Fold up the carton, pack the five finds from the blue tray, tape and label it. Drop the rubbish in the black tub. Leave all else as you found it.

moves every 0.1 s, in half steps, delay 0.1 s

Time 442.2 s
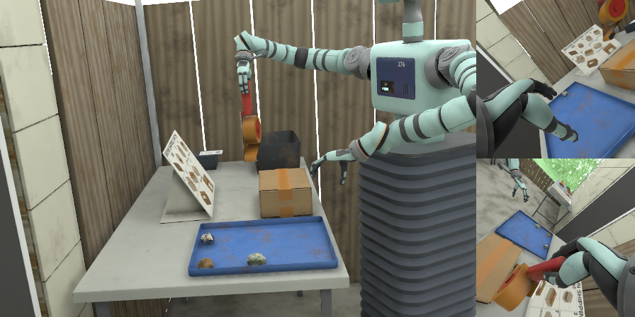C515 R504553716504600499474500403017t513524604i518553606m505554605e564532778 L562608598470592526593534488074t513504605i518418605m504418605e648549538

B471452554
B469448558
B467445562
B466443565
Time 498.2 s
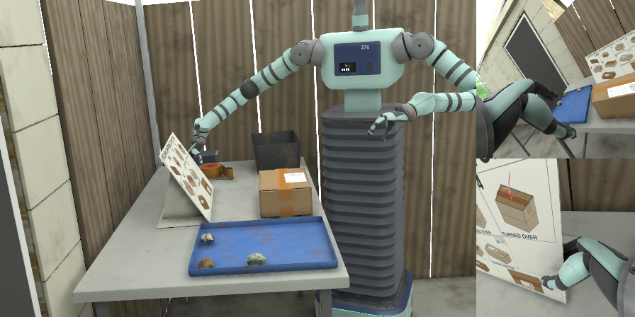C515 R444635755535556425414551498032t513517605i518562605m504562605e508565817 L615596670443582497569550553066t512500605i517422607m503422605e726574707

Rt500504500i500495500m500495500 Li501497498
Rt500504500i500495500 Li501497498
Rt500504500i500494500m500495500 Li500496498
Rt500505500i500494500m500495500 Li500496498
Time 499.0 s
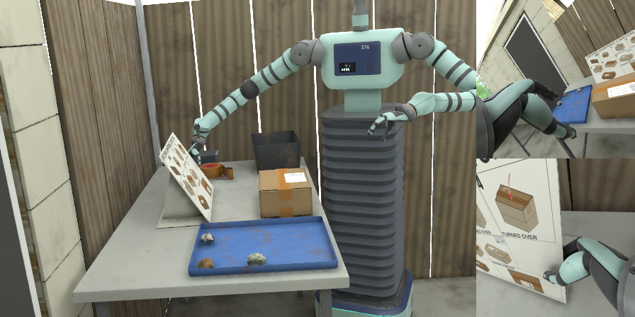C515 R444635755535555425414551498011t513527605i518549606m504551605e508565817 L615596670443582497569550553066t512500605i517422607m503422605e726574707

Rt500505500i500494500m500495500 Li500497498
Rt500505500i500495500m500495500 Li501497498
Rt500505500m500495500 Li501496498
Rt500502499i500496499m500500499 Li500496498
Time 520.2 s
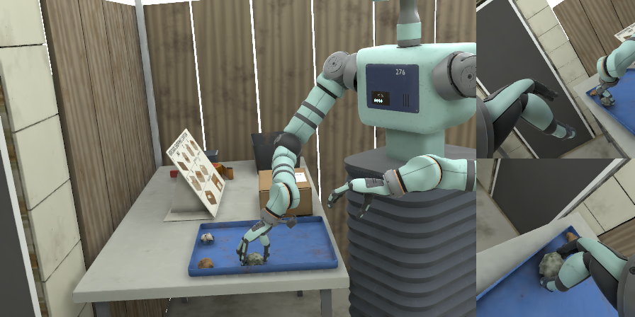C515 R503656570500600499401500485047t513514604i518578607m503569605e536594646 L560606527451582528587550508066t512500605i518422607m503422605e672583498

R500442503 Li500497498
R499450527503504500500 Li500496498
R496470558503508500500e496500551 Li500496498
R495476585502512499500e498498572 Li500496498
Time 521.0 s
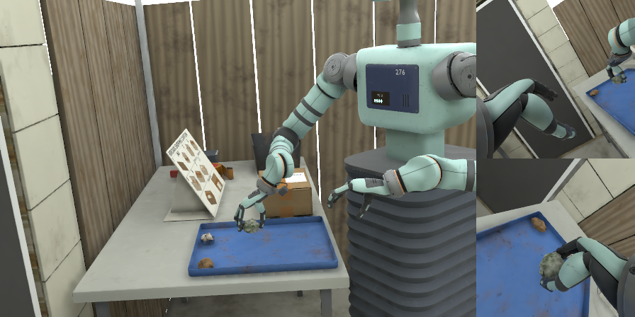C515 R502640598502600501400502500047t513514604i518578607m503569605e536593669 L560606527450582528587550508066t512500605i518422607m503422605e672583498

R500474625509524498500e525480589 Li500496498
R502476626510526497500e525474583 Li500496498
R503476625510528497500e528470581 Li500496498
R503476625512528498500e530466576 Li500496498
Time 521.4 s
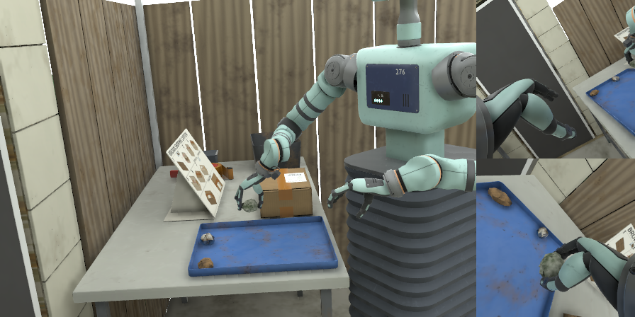C515 R502634625504600506402503518047t513515604i518578607m503569605e541588689 L560606527450582528587550508066t512500605i517422607m503422605e672582498

R504478627512528498500e530460574 Li500496498
R506480625513530497500e531454571 Li500497498
R509480626513532497500e531448565 Li501497498
R509480626514532498500 Li501497498
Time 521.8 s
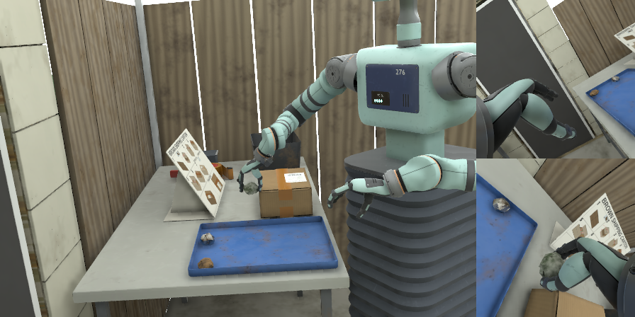C515 R504629653508599512408502539047t513515604i518578607m503569605e548579706 L560606527450582528587550508066t512500605i517422607m503422605e672583498

R512480626516532497500 Li500496498
R513480625517532499500 Li500496498
R513482625517532499500 Li500496498
R514484626519532497500 Li500496498
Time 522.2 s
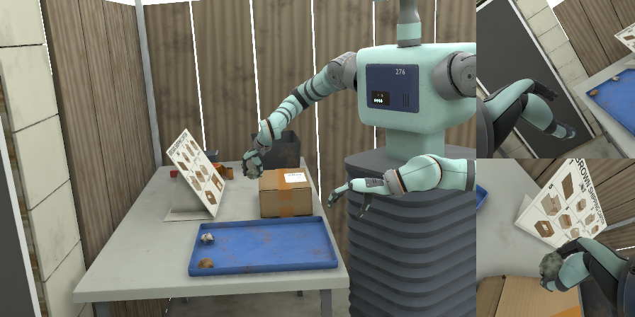C515 R507624680513597520420498560047t513515604i518578607m503569605e556566719 L560606527450582528587550508066t512500605i517422607m503422605e672582498

R517486626519532497500 Li500496498
R519486625518534500500 Li500497498
R520486627518534500500 Li500497498
R522486625521532500500 Li500497498
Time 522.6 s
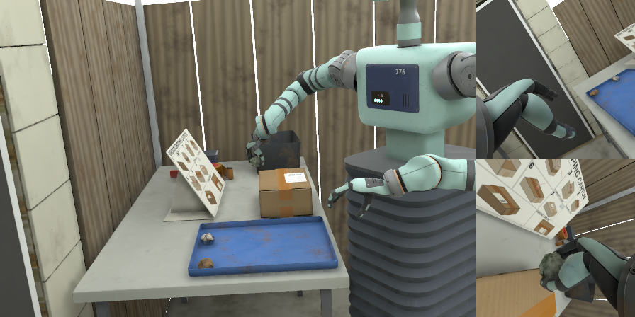C515 R511620708520594527436491577047t513515604i518578607m503569605e564552727 L560606527450582528587550508066t512500605i517422607m503422605e672582498

R523488627521532500500 Li501496498
R524490626521532500500 Li501496498
R526490624520530502500 Li501496498
R529492625521528503500 Li500496498
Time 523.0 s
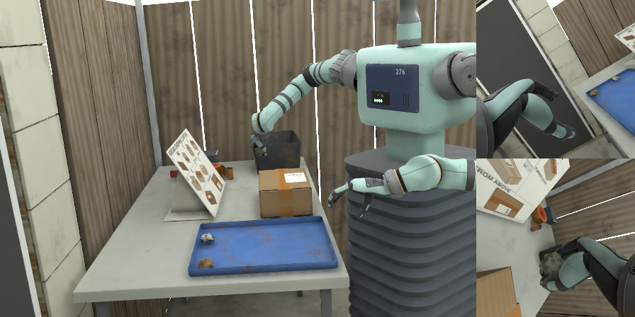C515 R516618735527590535456479587047t513514604i518578607m503569605e571546730 L560606527450582528587550508066t512500605i518422607m503422605e672582498

R530492626521528503500 Li500497498
R533492626520528502500e514492504 Li500497498
R534494625519526505500e507496502 Li500497498
R533496624519524505500 Li500496498
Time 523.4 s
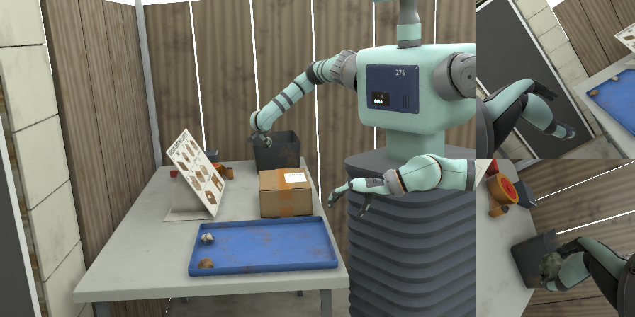C515 R523616763534585540475467591047t513514604i518578607m503569605e575544731 L560606527451582528587550508066t512500605i518422607m503422605e672583498

R536494624519522505500 Li500496498
R539496621518522506500 Li500496498
R538498620515520506500 Li500496498
R536498608515514506500 Li500496498
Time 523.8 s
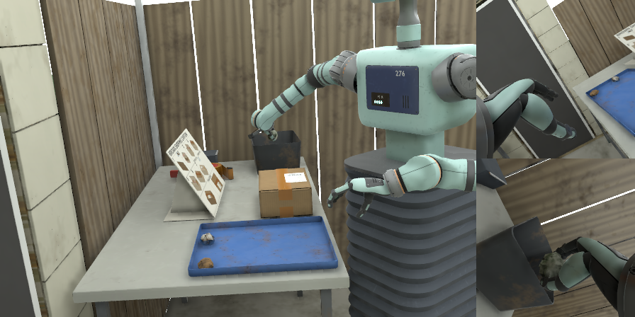C515 R531615790538581544493455589047t513514604i518578607m503569605e575547731 L560606527450582528587550508066t512500605i517422607m503422605e672583498

R533498592514512504500 Li500496498
R523500559 Li500497498
R511500522504502502500 Li501497498
R503498503 Li501497498
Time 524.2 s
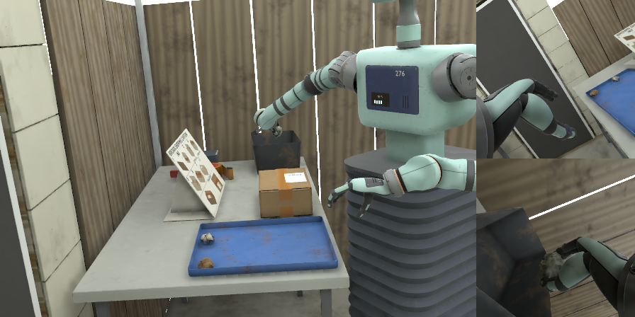C515 R536614806540579546500449586047t513514604i518578607m503569605e572554729 L560606527450582528587550508066t512500605i517422607m503422605e672583498

Li501496498
R500500500 Li500496498
Li500496498
Rt499505500m501495500 Li500496498
Rt500501500m500499500 Li500497498
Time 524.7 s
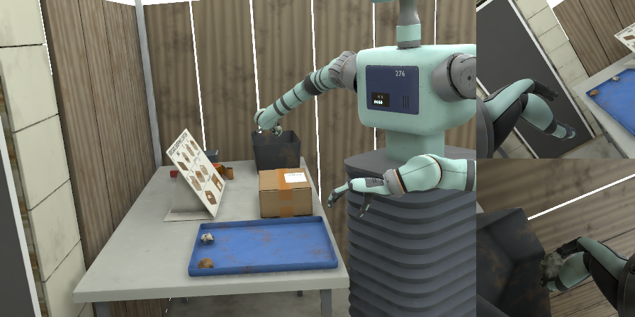C515 R536614807540579547501448586047t513514604i518578607m503569605e572554729 L560606527450582528587550508066t512500605i518422607m503422605e672583498

Rt500499500i500501500m500501500 Li500497498
Rt500499500i500502500m500502500 Li500497498
Rt500498500i500503500m500502500 Li500496498
Rt500498500i500503499m500503500 Li500496498
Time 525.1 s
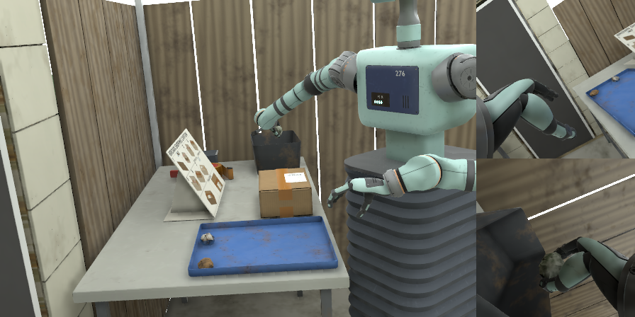C515 R536614807540579547501448586050t513512604i518580607m503571606e572554729 L560606527450582528587550508066t512500605i518422607m503422605e672583498

Rt500488500i500510496m500509500 Li500496498
Rt500484500i500514494m500512500 Li500496498
Ri500511495 Li500496498
Ri500505498 Li501496498
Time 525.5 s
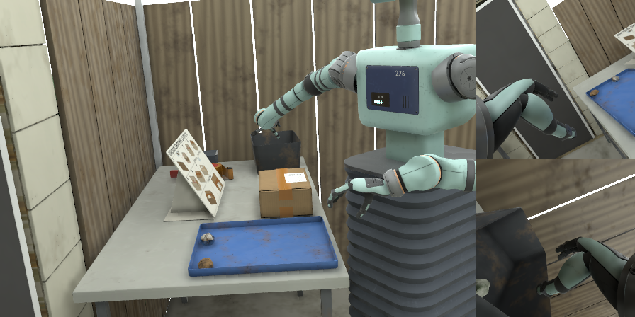C515 R536614807540579547501448586072t512501605i518590603m503581606e572554729 L560606527450582528587550508066t512500605i517422607m503422605e672583498

Rt500497500 Li501497498
Ri500498502 Li501497498
Ri500497502 Li500497498
Ri500495503 Li500496498
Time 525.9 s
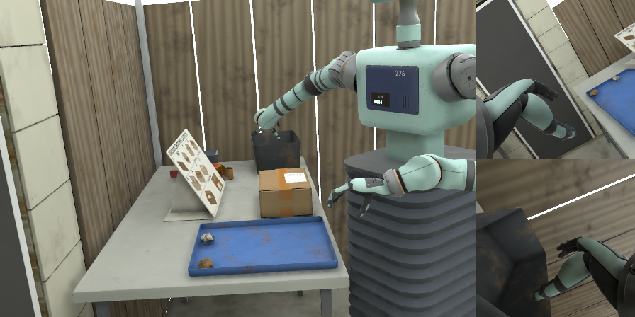C515 R536614807540579547501448586080t512495605i518593602m503584606e572554729 L560606527450582528587550508066t512500605i518422607m503422605e672583498

Ri500495502 Li500496498
Ri500495502 Li500496498
R495500488499498498500i500496501 Li500497498
R482496463498492494500i500497501 Li500497498
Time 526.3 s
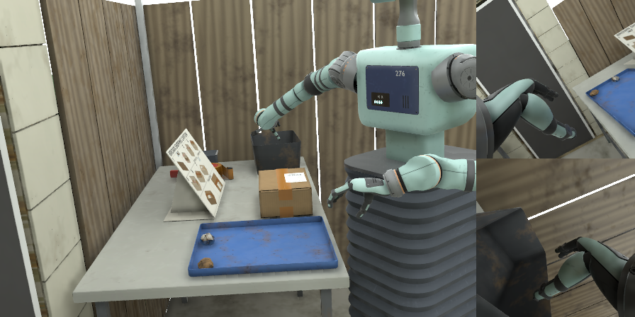C515 R536614806540579547500449586077t512495605i518586605m503584606e572554729 L560606527450582528587550508066t512500605i518422607m503422605e672583498

R470494436497486487500i500498500e502472506 Li500497498
R461494416493480482500 Li500496498
R453494401490476479500 Li500496498
R451496392489470478500 Li500496498
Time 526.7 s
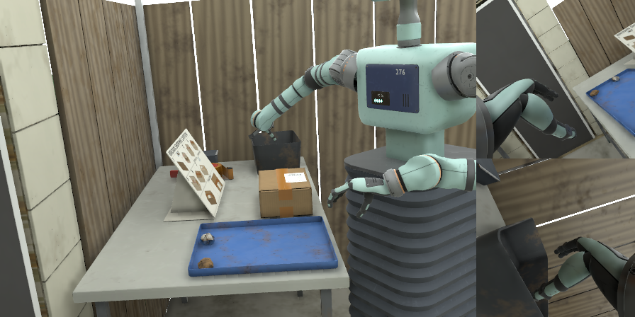C515 R527613788542576550481454586076t512495605i518583605m503584606e573547730 L560606527450582528587550508066t512500605i517422607m503422605e672583498

R450498388485466476500 Li500496498
R452500386482462476500e480472498 Li500496498
R453502385479458475500 Li501496498
R455504387478456474500 Li501497498
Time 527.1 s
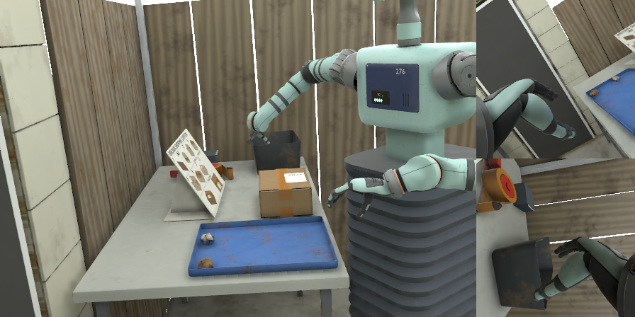C515 R517612767541574553453467582076t512495605i518584605m503584606e571543730 L560606527450582528587550508066t512500605i517422607m503422605e672582498

R455506387475456476500 Li501497498
R457506390474454478500 Li500497498
R460508393472452479500 Li500496498
R462510396472452482500e478480492 Li500496498
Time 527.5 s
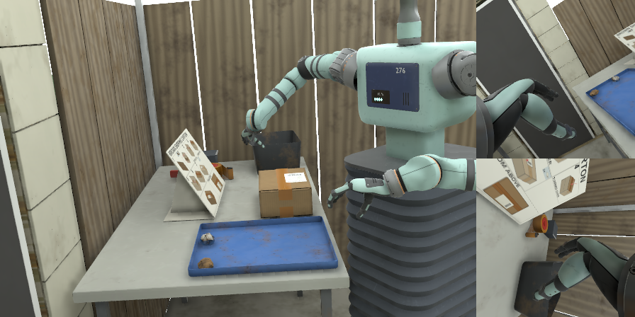C515 R508613742535577553423492564076t512495605i518584605m503584606e566538729 L560606527451582528587549508066t512500605i518422607m503422605e672582498

R462512399472452482500e478484492 Li500496498
R463512400470452483500 Li500496498
R465512402470452486500 Li500497498
R468514402470452486500 Li500497498
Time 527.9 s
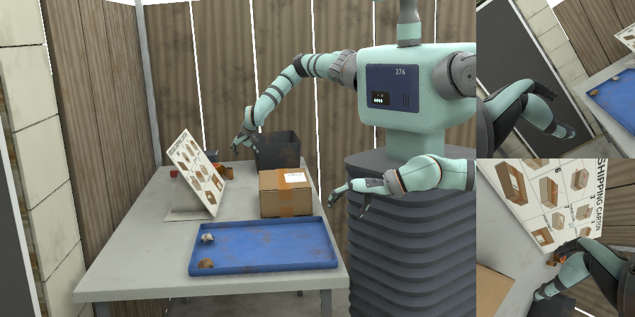C515 R499616720528583548406513531076t512495605i518584605m503584606e561536727 L560606527450582528587550508066t512500605i518422607m503422605e672583498

R469516404471450488500 Li500497498
R466516403471450490500 Li500496498
R468518402468450490500 Li500496498
R468520402470450492500 Li500496498
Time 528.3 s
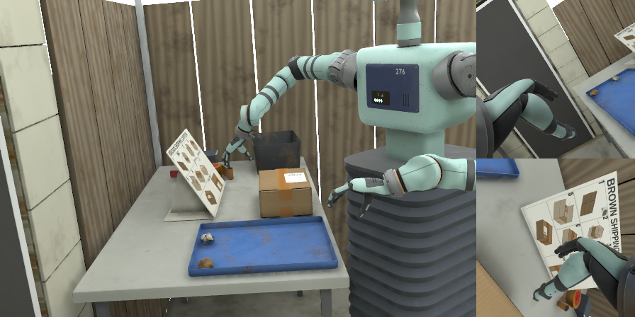C515 R491620696519591537404525486076t512495605i518584605m503584606e555538724 L560606527450582528587550508066t512500605i517422607m503422605e672582498

R466522400471448493500 Li501496498
R466522400471448493500 Li501496498
R466524398472448495500 Li501496498
R467526395473448496500 Li500497498
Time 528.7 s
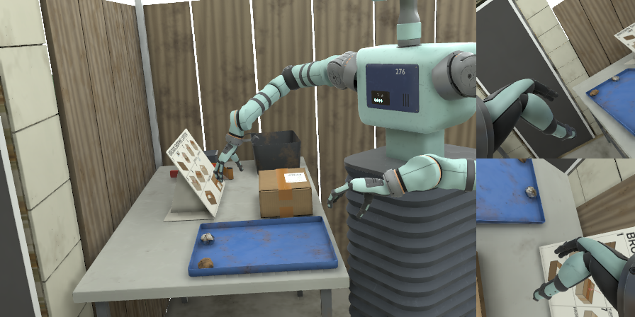C515 R484625676513596526417525450076t512495605i518584605m503584606e550546721 L560606527451582528587549508066t512500605i518422607m503422605e672582498

R466528390475448498500 Li500497498
R466530388476448499500e463588440 Li500497498
R466532385477448501500 Li500496498
R466532385481452503500 Li500496498
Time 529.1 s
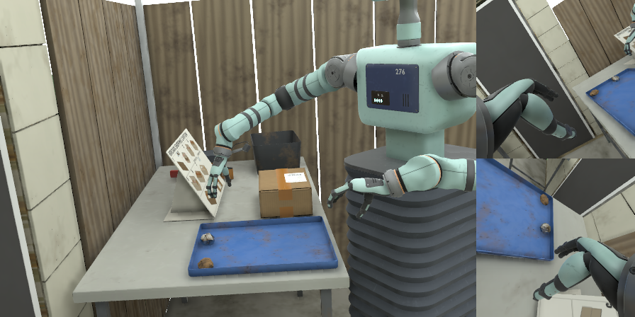C515 R476631652508599512444515419076t512495605i518584605m503584606e541563711 L560606527451582528587549508066t512500605i518422607m503422605e672583498

R467532386484456503500 Li500496498
R469534388485458504500 Li500496498
R470532392488462507500 Li500497498
R474530404494470508500 Li500497498
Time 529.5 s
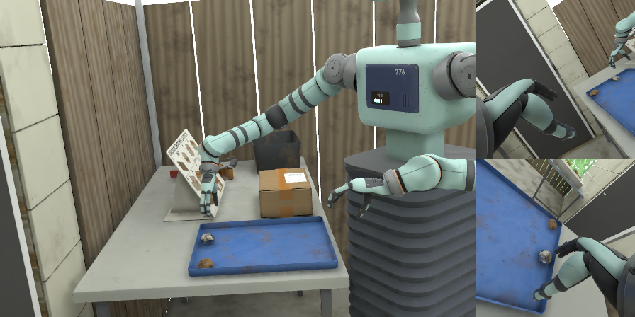C515 R468639627504600502474503403076t512495605i518584605m503584606e531577690 L560606527451582528587549508066t512500605i517422607m503422605e672583498

R481522427495480507500 Li500497498
R492510465498490504500 Li500496498
R499502493 Li500496498
Li501496498
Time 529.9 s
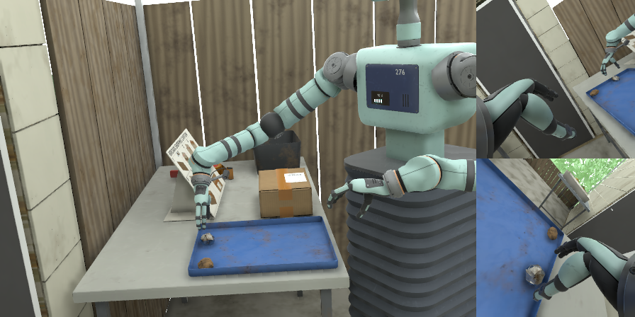C515 R465642614500600500487500401076t512495605i518584605m503584606e526581673 L559606527451582528587549508066t512500605i517422607m503422605e672583498

Li501496498
R500510500t500504500i500496500m500497500 Li501496498
R497528497m500496500 Li500497498
R496544498 Li500497498
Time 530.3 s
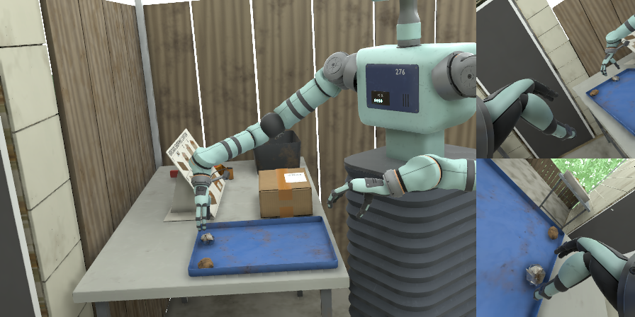C515 R464645614500600500487500401070t512498605i518581605m503582606e526582670 L560606527451582528587549508066t512500605i518422607m503422605e672583498

R497552500t500503500i500498500m500499499 Li500497498
R500552500t500499500i500499500 Li500496498
R501542502t500499500i501500500m500499500 Li500496498
R501528502i500501500 Li500496498
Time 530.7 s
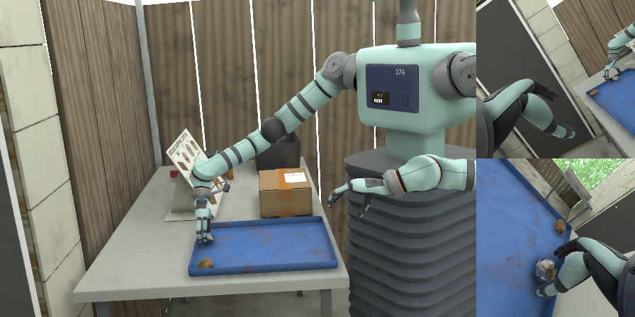C515 R464655614501600500487500401068t512499605i518579605m504581605e526584664 L560606527451582528587549508066t512500605i518422607m503422605e672583498

Li500496498
R501504502 Li500497498
Li500497498
Li500497498
Li500496498
Li501496498
R502498499 Li501496498
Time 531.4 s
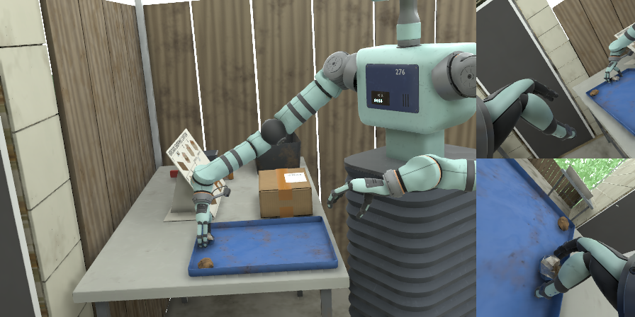C515 R464658614500600500487500401068t512499605i518580605m504579605e526584661 L560606527451582528587549508066t512500605i517422607m503422605e672583498

Li501496498
Li500496498
Li500496498
Li500497498
Ri500499500m500499500 Li500497498
Rt500504500i500495500m500495500 Li500497498
Li500496498
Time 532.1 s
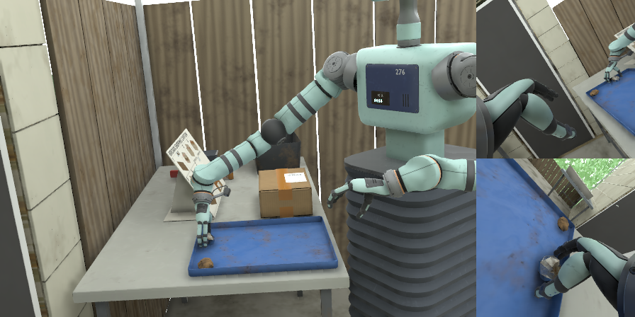C515 R464657614500600500487500401068t512499605i518580605m504579605e526584661 L560606527451582528587549508066t512500605i518422607m503422605e672583498

Ri500496500m500495500 Li500496498
Rt500503500i500495500m500495500 Li500496498
Rt500503500m500495500 Li500496498
Rt500503500i500495500m500495500 Li500497498
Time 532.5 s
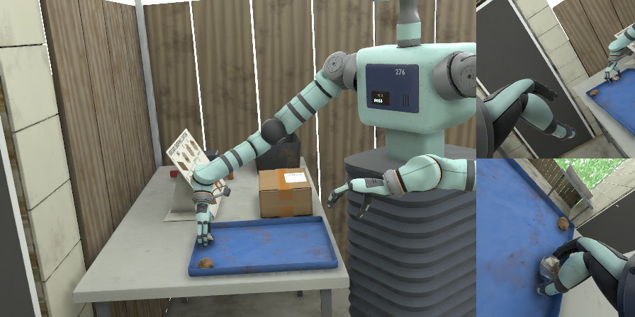C515 R464657614500600500487500401057t513503605i518573605m504573605e526584661 L560606527451582528587549508066t512500605i517422607m503422605e672583498

Rt500503500i500495500m500495500 Li500497498
Rt500503500i500495500m500495500 Li501497498
Rt500503500i500495500m500495500 Li501496498
Rt500503500i500495500m500495500 Li501496498
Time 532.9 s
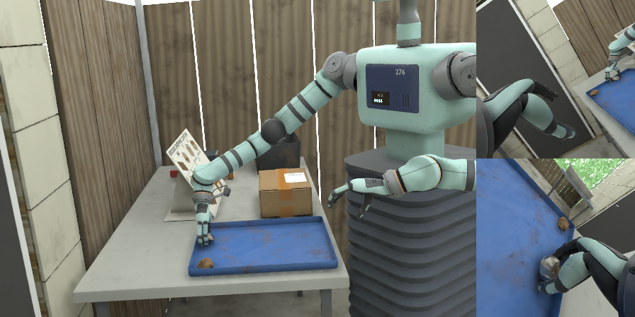C515 R464657614500600500487500401048t513506605i517568605m504567606e526584661 L560606527451582528587549508066t512500605i518422607m503422605e672583498

Rt500504500i500495500m500494500 Li500496498
Rt500504500i500495500m500495500 Li500496498
Rt500504500i500495500m500494500 Li500496498
Rt500499500i500495500m500500499 Li500497498
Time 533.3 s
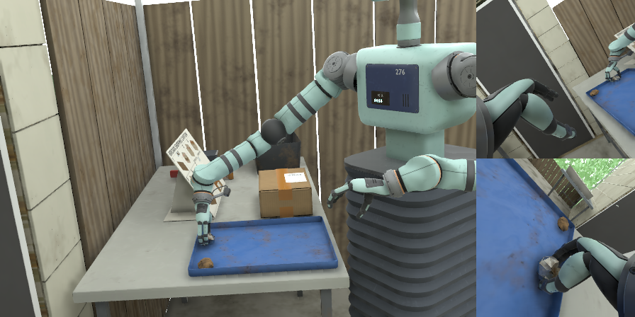C515 R464657614500600500487500401040t513509605i517562605m504562606e526584661 L560606527451582528587549508066t512500605i518422607m503422605e672583498

Rt500503499i500498499m500499499 Li500497498
Rt500508499i500497499m500498499 Li500497498
Rt501514499i500495499m500496499 Li500496498
Rt501512499i500494499 Li500496498
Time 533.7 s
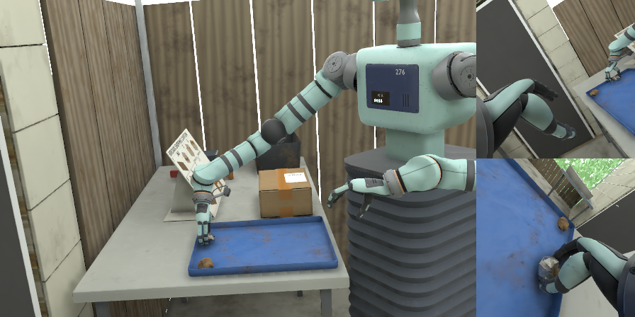C515 R464657614500600500487500401039t513509604i518561605m504561605e526584661 L560606527451582528587549508066t512500605i518422607m503422605e672583498

Rt501512499i500492499m500494499 Li500496498
Li500496498
Li500496498
Li500497498
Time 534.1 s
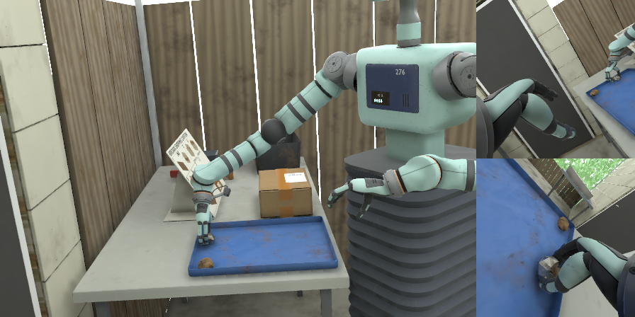C515 R464657614500600500487500401038t513510604i518561606m503560605e526584661 L560606527451582528587549508066t512500605i517422607m503422605e672583498

Li501497498
Li501497498
Li501496498
Li500496498
R501492502 Li500496498
R501482502 Li500496498
R501462502 Li500497498
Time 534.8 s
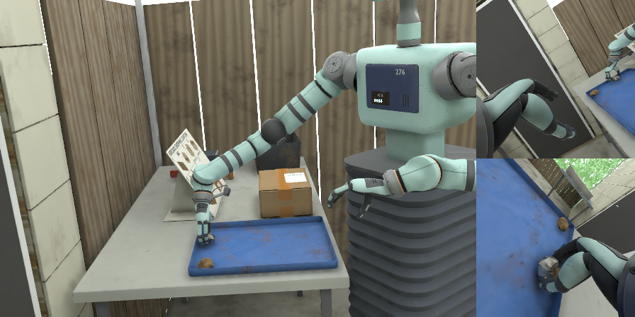C515 R464657614500600500487500401037t513510604i518561606m503560605e526584662 L560606527451582528587549508066t512500605i518422607m503422605e672583498

R503442503 Li500497498
R508452525501510502500 Li500497498
R517474554504522502500 Li500496498
R527482579505532503500 Li500496498
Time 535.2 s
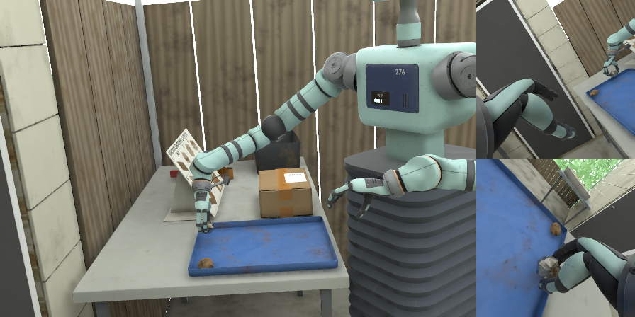C515 R465647616499600501484501401037t513510604i518561606m503560605e527583672 L560606527451582528587549508066t512500605i518422607m503422605e672583498

R533482595509540505500 Li500496498
R536480605512546505500 Li500496498
R540478610514550507500 Li500496498
R540476610515552508500 Li501496498
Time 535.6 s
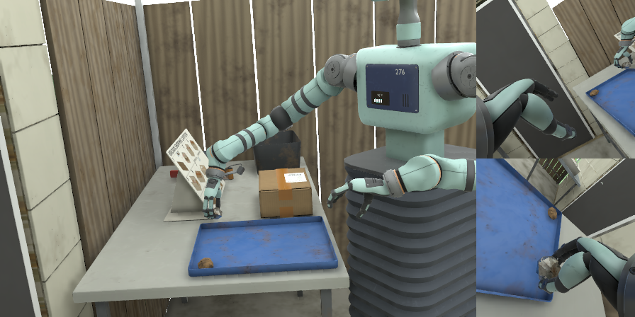C515 R472642640496599511451508413037t513510604i518560606m503560605e540575702 L560606527451582528587550508066t512500605i517422607m503422605e672582498

R538478611515554508500e561464576 Li501497498
R538478611518554509500e565474563 Li501497498
R538478611519554510500e564478551 Li500497498
R537478610520554512500e562484542 Li500496498
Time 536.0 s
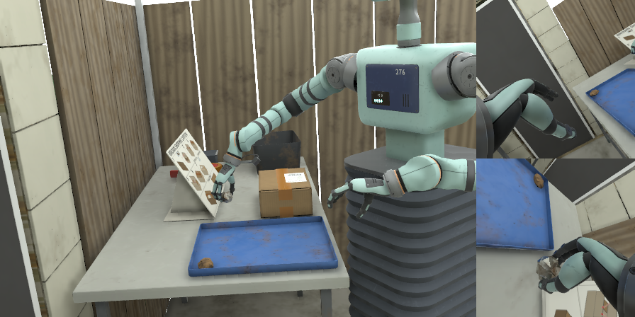C515 R480637661496597522423512437037t513510604i518560606m503560605e550569714 L560606527450582528587550508066t512500605i518422607m503422605e672583498

R537480610522554510500e559490534 Li500496498
R537480610522554510500 Li500496498
R537480610523554512500 Li500496498
R538480611523554512500 Li500497498
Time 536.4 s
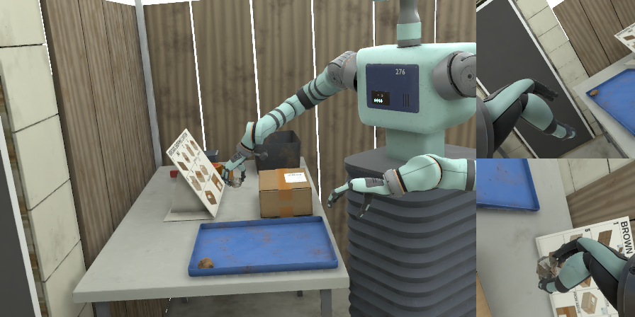C515 R489631685500593537404510474037t513510604i518560606m503560605e564566722 L560606527450582528587550508066t512500605i518422607m503422605e672582498

R540480613523554515500 Li500497498
R541480612523554515500 Li500497498
R543482613524554514500 Li500496498
R542484616524552514500 Li500496498
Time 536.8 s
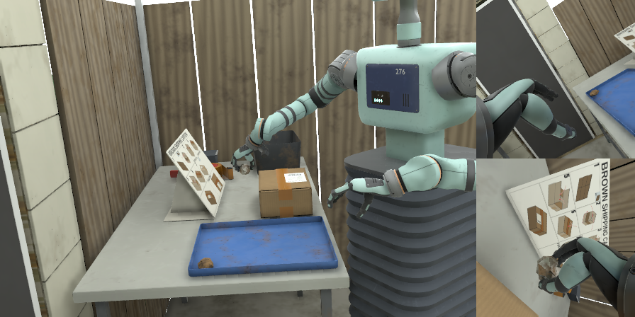C515 R498626710508587549401500515037t513510604i518560606m503560605e576566725 L560606527450582528587550508066t512500605i517422607m503422605e672582498

R542484616523550515500e541514499 Li500496498
R545484616523550515500e534512497 Li501496498
R547484615521550516500e532514494 Li501496498
R547484615518548516500e529512494 Li501496498
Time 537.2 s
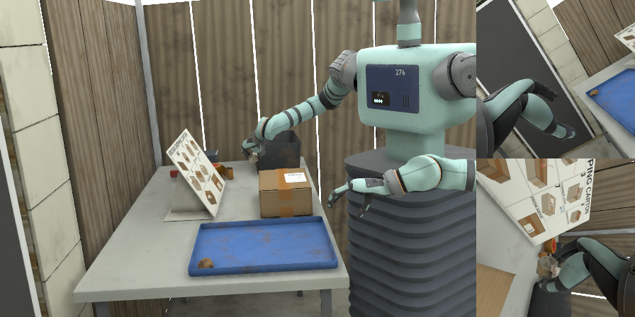C515 R507622735518580557415484549037t513510604i518560606m503560605e586569725 L560606527450582528587550508066t512500605i517422607m503422605e672583498

R548486616518546516500e522510495 Li500497498
R549488615518544516500e516506497 Li500497498
R549490615517542514500e509506498 Li500497498
R549492615516540516500e504502499 Li500496498
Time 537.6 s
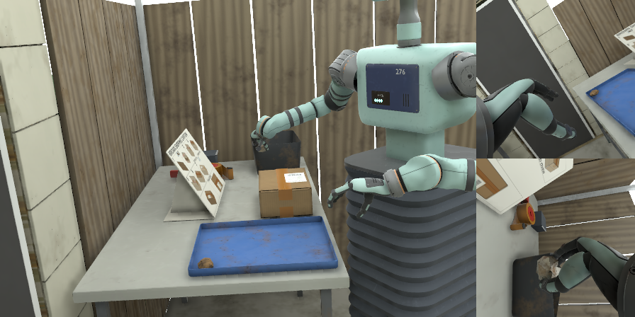C515 R518617760528576559439466572037t513510604i518560606m503560605e591570725 L560606527450582528587550508066t512500605i518422607m503422605e672583498

R552492615514538517500e498498501 Li500496498
R554492614511534517500e493492504 Li500496498
R554494611510530515500e488490505 Li500497498
R549496599507526512500e483490504 Li500497498
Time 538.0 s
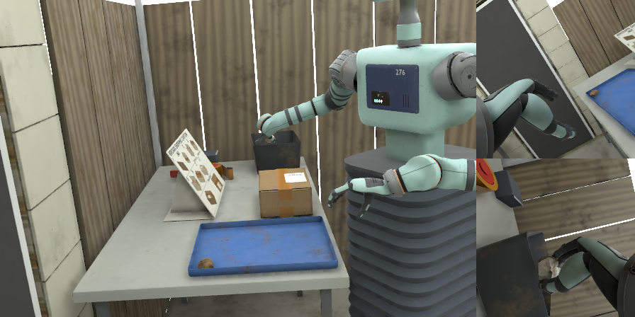C515 R528615785534574558466452581037t513510604i518560606m503560605e591569725 L560606527450582528587550508066t512500605i518422607m503422605e672583498

R542500585505522509500e477490504 Li500497498
R529500554505514506500e483496501 Li500496498
R514502520 Li500496498
Li500496498
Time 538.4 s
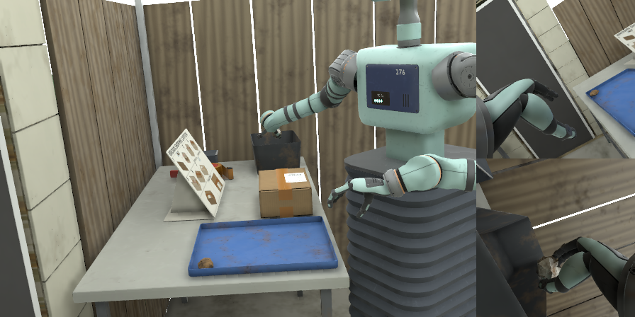C515 R536614803537574556483446583037t513510604i518560606m503560605e586567726 L560606527450582528587550508066t512500605i517422607m503422605e672583498

Li501496498
Li501496498
Li501496498
R502502499 Li500497498
R502504499 Li500497498
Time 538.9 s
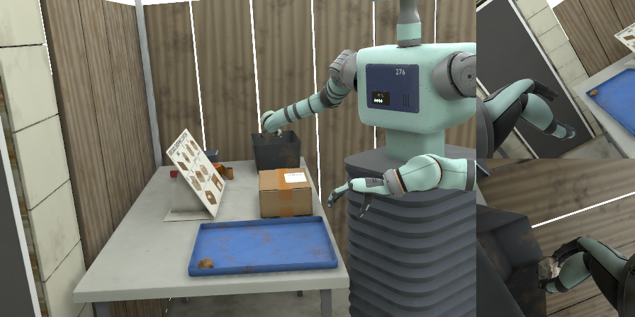C515 R537614804537574556483446582037t513510604i518560606m503560605e586567726 L560606527450582528587550508066t512500605i518422607m503422605e672583498

Li500497498
Li500496498
Li500496498
Li500496498
Rt500507500i499495499m501497499 Li500496498
Rt500501500i500499500m500499500 Li500497498
